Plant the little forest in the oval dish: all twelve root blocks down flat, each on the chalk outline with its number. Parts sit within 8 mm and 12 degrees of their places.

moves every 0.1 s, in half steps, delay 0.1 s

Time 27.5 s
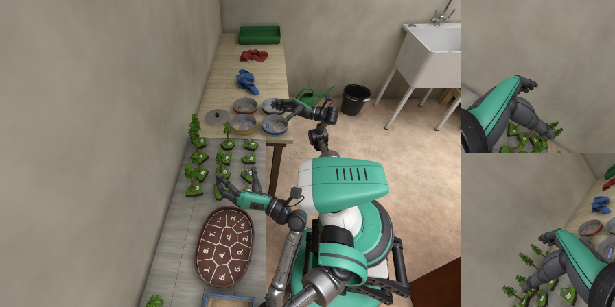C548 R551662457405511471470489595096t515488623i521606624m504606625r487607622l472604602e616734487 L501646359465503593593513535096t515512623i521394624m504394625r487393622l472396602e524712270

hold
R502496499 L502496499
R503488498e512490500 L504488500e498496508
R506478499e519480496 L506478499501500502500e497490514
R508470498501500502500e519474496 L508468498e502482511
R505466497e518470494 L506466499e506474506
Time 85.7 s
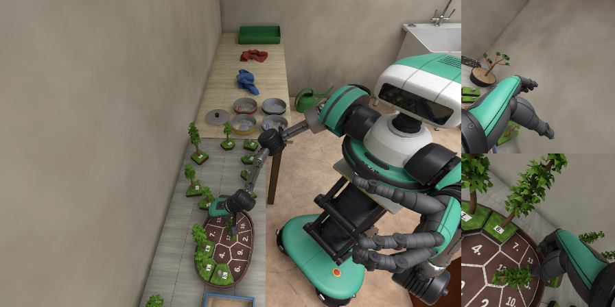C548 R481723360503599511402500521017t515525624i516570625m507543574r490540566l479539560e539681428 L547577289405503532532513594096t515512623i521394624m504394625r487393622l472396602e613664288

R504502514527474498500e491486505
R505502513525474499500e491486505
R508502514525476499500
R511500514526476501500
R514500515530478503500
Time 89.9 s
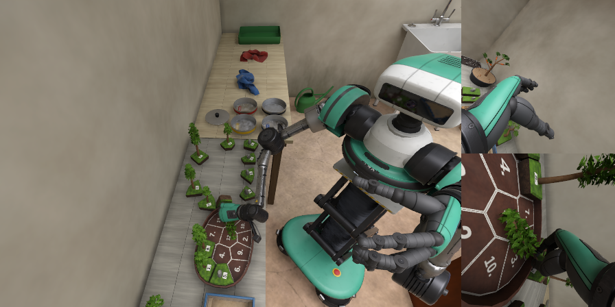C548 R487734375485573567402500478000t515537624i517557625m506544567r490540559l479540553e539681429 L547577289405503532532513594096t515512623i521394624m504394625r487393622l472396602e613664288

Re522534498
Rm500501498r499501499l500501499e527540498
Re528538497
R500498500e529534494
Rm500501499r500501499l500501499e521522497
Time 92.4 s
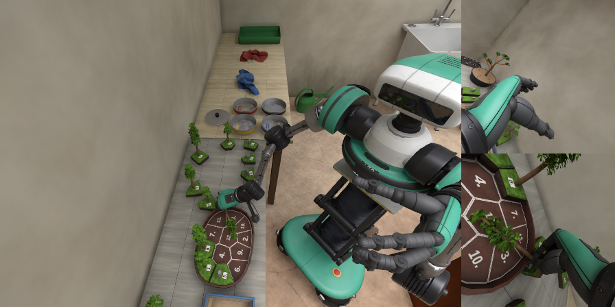C548 R487729380491591541402500478000t515539624i516553625m506543574r490540566l479539560e549692444 L547577289405503532532513594096t515512623i521394624m504394625r487393622l472396602e613664288

Ri499510500
hold
Rt500499500
Ri500501500
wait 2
R501500497503500501500
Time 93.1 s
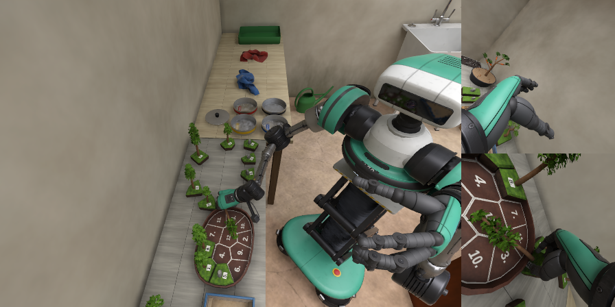C548 R487729380491590541402500478015t515525624i515568625m506543574r490540566l479539560e549692444 L547577289405503532532513594096t515512623i521394624m504394625r487393622l472396602e613664288

R501502495505498501500
R501504490509496504500
R501506486514494503500
R501510483518492503500
R501514483520492507500
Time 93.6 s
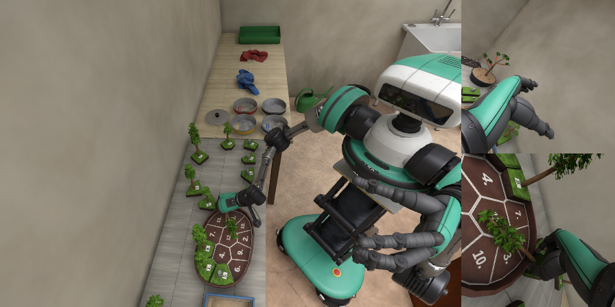C548 R487730378487586549403500475015t515525624i515568625m506543574r490540566l479539560e548692441 L547577289405503532532513594096t515512623i521394624m504394625r487393622l472396602e613664288

R503516486520494507500
R503516489519496505500t500501500i500499500
R500516493515498505500t500504499i500496499
R500512496509498504500t500501500i500499500
R501506497t500502500i500498500
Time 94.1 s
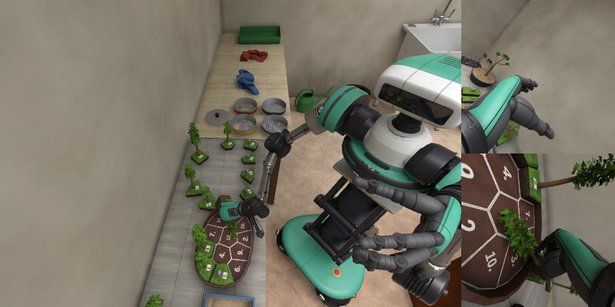C548 R487734375481577561404500471014t515527624i515567625m506543574r490540566l479539560e548692433 L547577289405503532532513594096t515512623i521394624m504394625r487393622l472396602e613664288

R502502499501500502500t501506499i501494499m500500498r500500498l500500498
Rt500499500i499500500m500500499r500500499l500500499
Rt500499500i499500500m500500501r500500501l500500501
Rt500502501i500498501l500500501
Rt500503500
Rt500504500i501495500
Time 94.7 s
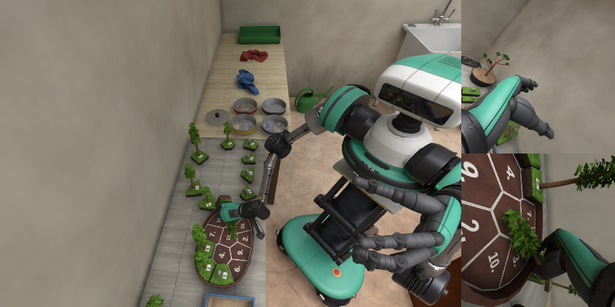C548 R487735375480575563405500470010t515529624i515564625m507543574r490540566l478539560e548693432 L547577289405503532532513594096t515512623i521394624m504394625r487393622l472396602e613664288

Rt500504500i501494500
Ri501494500
Rt499504500i500494500
Rt500501500i500497499
Rt501505498i501494497m500500499r500500499l501500499
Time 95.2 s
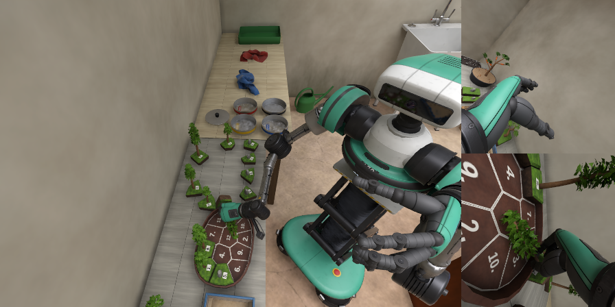C548 R487735375480575563405500470002t515534625i516557626m507543574r490540566l478539560e548693432 L547577289405503532532513594096t515512623i521394624m504394625r487393622l472396602e613664288

Rt502510497i502490496m500500497r500500497l501500497
Rt501513496i502488496
Rt501512496i502488496m500500497r500500497l501500497
Rm500500497r500500497l501501497
Rm500500497
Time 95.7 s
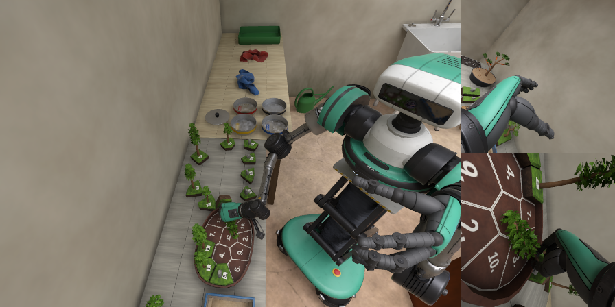C548 R487735375480575563404500470000t515535624i516556626m507543571r490540563l479539557e548693432 L547577289405503532532513594096t515512623i521394624m504394625r487393622l472396602e613664288

Rm500500497r500500497l500500498
Rm500500497l500500498
Rm500500497r500501497l500500498
R499498503499500498500
R499496503496500498500m500500497r500501498l500501499
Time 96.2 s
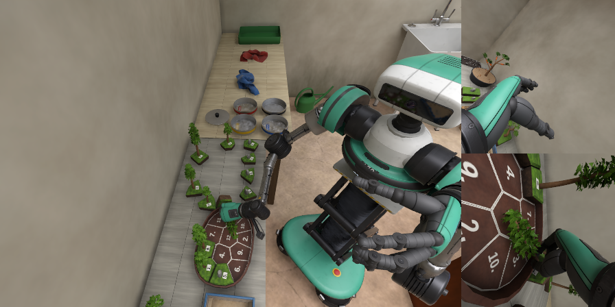C548 R487735375480575563405500470000t515535624i517556626m507544566r490541558l479540553e548693432 L547577289405503532532513594096t515512623i521394624m504394625r487393622l472396602e613664288

R499494503495500499500
R500494504493500500500
R500492507492500498500m500501499r499501499l500501499
R500490507488500495500
R501490509485500495500
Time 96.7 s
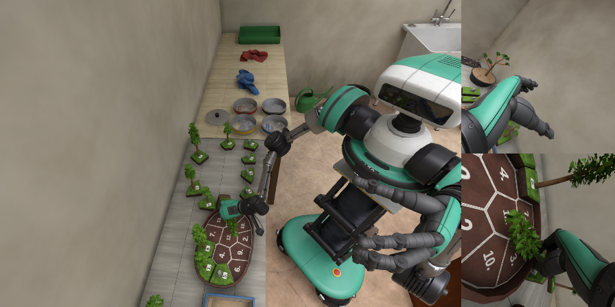C548 R487733376482580558405500470000t515535624i517556626m507544563r490542557l478541551e548693435 L547577289405503532532513594096t515512623i521394624m504394625r487393622l472396602e613664288

R499488510483500494500
R498486513483500494500
R499486514480500493500
R498486515477500493500
R497486518476500491500
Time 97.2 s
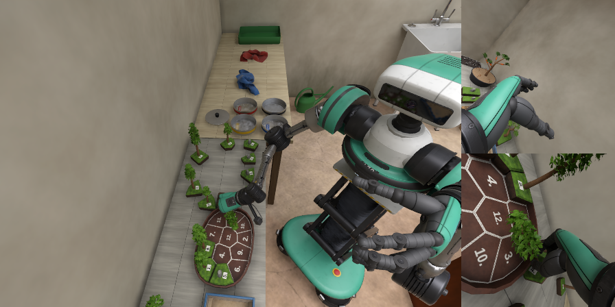C548 R487731379487590543405500470000t515535624i517556626m507545563r490542556l478541551e549692443 L547577289405503532532513594096t515512623i521394624m504394625r487393622l472396602e613664288

R498486520474500492500
R497486523474500492500
R497488523473500490500e508484549
R497488523473502490500
R497490523473502490500
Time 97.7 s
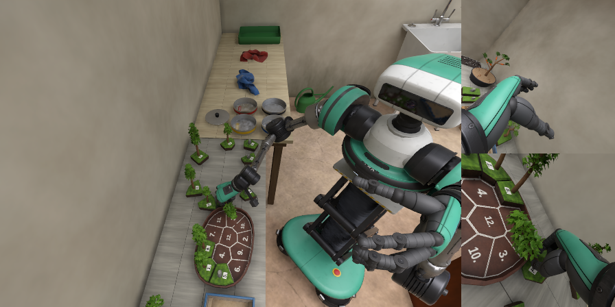C548 R486728383493597522405500470000t515535624i517556626m507545563r490542556l478541551e551690456 L547577289405503532532513594096t515512623i521394624m504394625r487393622l472396602e613664288

R495492524473500490500
R495492524473500493500
R497492523473500493500
R497492523473500490500
R496490521473500490500t503511497r500501499
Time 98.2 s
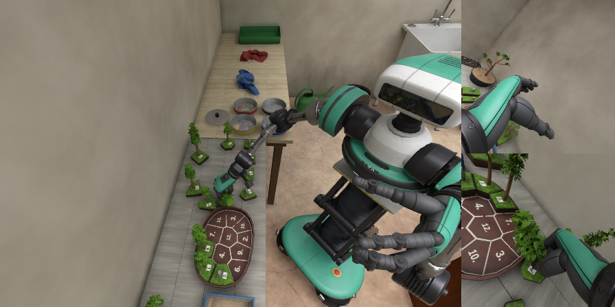C548 R485726388501600496404500470000t515535624i517556626m507545563r490542556l478541551e556686468 L547577289405503532532513594096t515512623i521394624m504394625r487393622l472396602e613664288

R496490521473500490500
R498492520474500492500
R498492520474500492500
R498490520472500491500
R500490519472500491500
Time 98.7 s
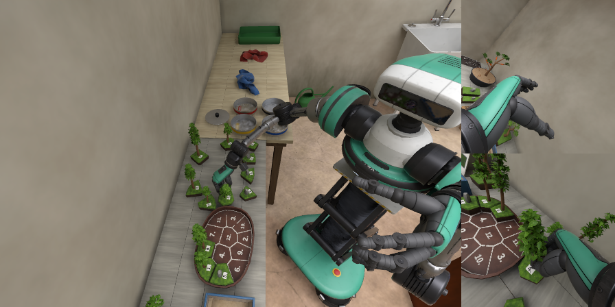C548 R485724393510595469405500470001t516535624i517556626m507545563r490543556l478541551e561682477 L547577289405503532532513594096t515512623i521394624m504394625r487393622l472396602e613664288

R500490516473500490500
R502490515473500490500
R504490514474500492500
R504490514475500494500
R503490512477500493500
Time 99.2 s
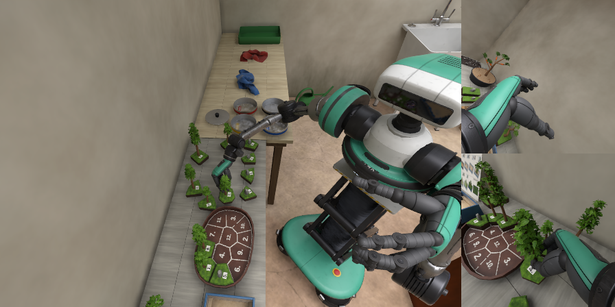C548 R485721396517583446405500470001t516535624i517556626m507545563r490543556l478541551e567683481 L547577289405503532532513594096t515512623i521394624m504394625r487393622l472396602e613664288

R503490510480500493500
R504490507483500494500
R506492506484500493500
R505494504485500495500
R505494504488500495500
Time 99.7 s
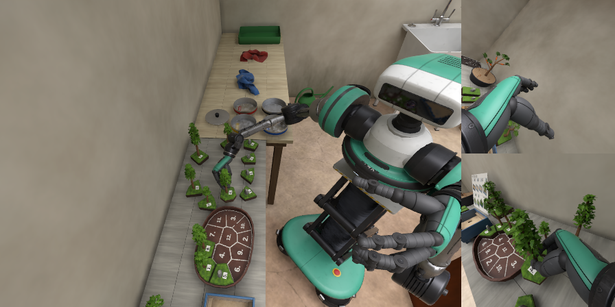C548 R486718398521571433405500470001t516535624i517556626m507545563r490543556l478541551e572686481 L547577289405503532532513594096t515512623i521394624m504394625r487393622l472396602e613664288

R503494505491500496500
R502496503492500498500
R503498501
R503496501497500499500
hold
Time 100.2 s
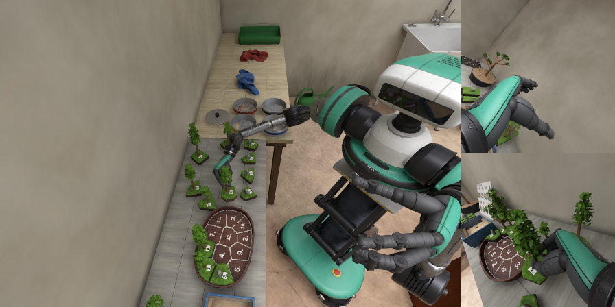C548 R487717399523565428405500470001t516535624i517556626m507545563r490543556l478541551e574689480 L547577289405503532532513594096t515512623i521394624m504394625r487393622l472396602e613664288

R500498500
hold
hold
R499500505
R498500513503502501500
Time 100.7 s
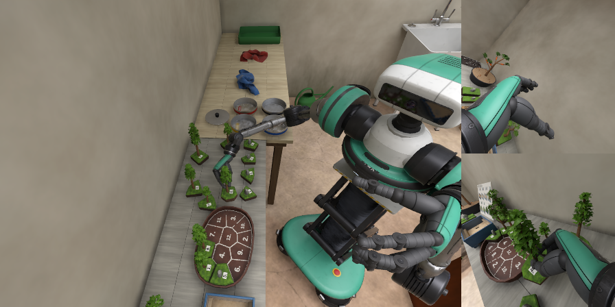C548 R487717399523565427405500470001t516535624i517556626m507545563r490543556l478541551e574689480 L547577289405503532532513594096t515512623i521394624m504394625r487393622l472396602e613664288

R497504523505504501500
R497510530508506502500e509488515
R495518535509506504500e511490514
R494524534509506504500e511496510
R498532524505504501500t501512496e509502504
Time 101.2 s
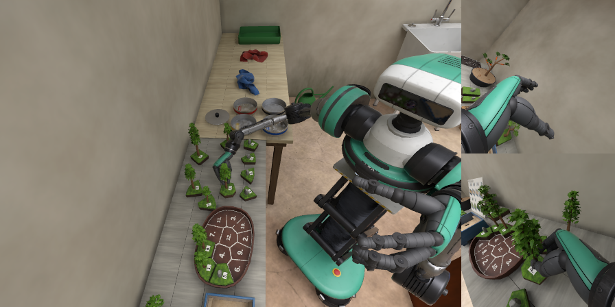C548 R486720406518570431403500475001t516535624i517556626m507545563r490543556l478541551e576687483 L547577289405503532532513594096t515512623i521394624m504394625r487393622l472396602e613664288

R499532514503502501500e506506499
R500526507503502501500e504506495
R499516503
hold
hold
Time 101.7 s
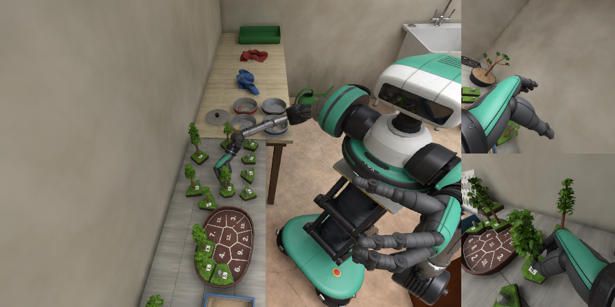C548 R485727409516572432403500476000t515535624i517556626m507545563r490543556l478541551e578688482 L547577289405503532532513594096t515512623i521394624m504394625r487393622l472396602e613663288

hold
hold
R500500500
R500504500
R500506500
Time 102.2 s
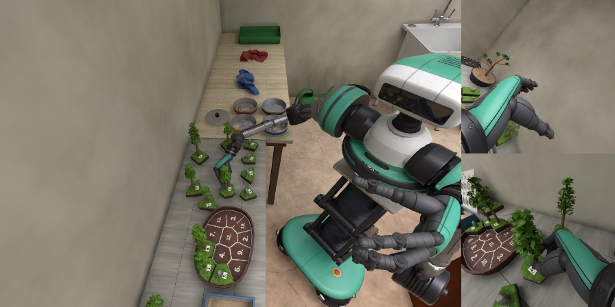C548 R485727409516572432403500476000t515535624i517556626m507545563r490543556l478541551e578689482 L547577289405503532532513594096t515512623i521394624m504394625r487393622l472396602e613664288

R500508500
R500508500
R500508500
R500508500
R500498500
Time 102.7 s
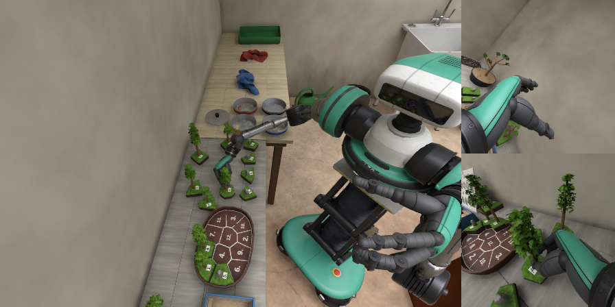C548 R485729409516572432403500477000t516535624i517556626m507545563r490543556l478541551e578689481 L547577289405503532532513594096t515512623i521394624m504394625r487393622l472396602e613664288

hold
hold
hold
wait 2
R503498501t502510497i501490497
Rt501504499i501496499
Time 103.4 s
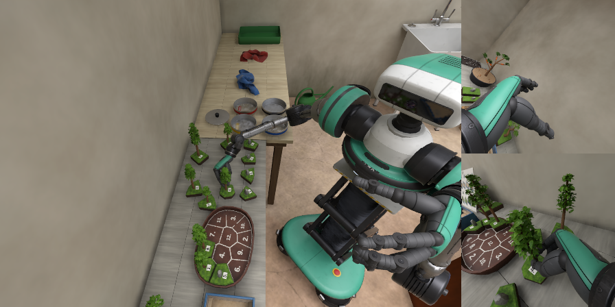C548 R485729409516572432403500477000t515535624i517556626m507545563r490543556l478541551e578689481 L547577289405503532532513594096t515512623i521394624m504394625r487393622l472396602e613664288

R500496500t500499500i500500499
R498496501t500499500i500501500
R497494511t500498500i500502500
R494492525t500498500i500502500
R491488540t500496500i499505500m500500501r500500501
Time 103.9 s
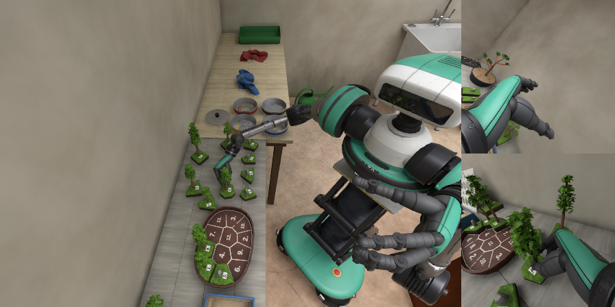C548 R485729410516572432403500477004t515533624i517558626m507545563r490543556l478541551e578689482 L547577289405503532532513594096t515512623i521394624m504394625r487393622l472396602e613664288

R489488553t500491500i499511500m500498504r500499502l500499501
R485490553500506500500t500493500i499509500m500499507r500498506l501498505
R485492546500514500500m500500505r500499504l500499504
R486496543500524500500m500500506l500499503
R483498542500530500500m499500505r500498503l501498503
